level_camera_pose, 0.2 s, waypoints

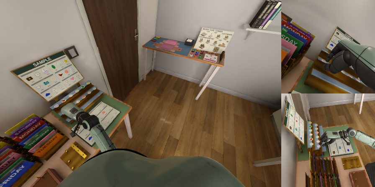R -517 609 358, -64 69 32, -58 -72 39, 1, tips 20 42 149, 22 71 150, 8 52 90, -14 48 80. Base. Camera 722, 0 75 67, 100 0 0
R371652340436569532442428539001t500500500i500500500m500500500r500500500 B500500500

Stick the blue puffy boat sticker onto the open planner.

R367653340434567533444426538000i500501500r500500501
